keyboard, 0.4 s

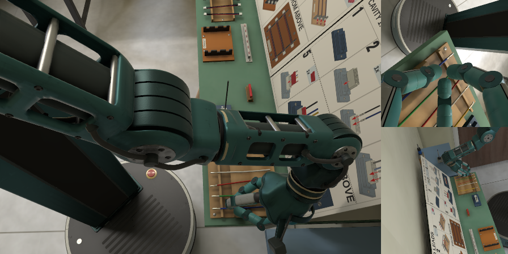R 65 583 128, -64 77 6, -42 -41 81, 8, tips 0 -13 152, 11 6 152, -11 6 152. Base. Camera 1409, -5 88 47, 100 5 0

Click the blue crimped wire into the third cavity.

> a17 f16 s2 i5 e1
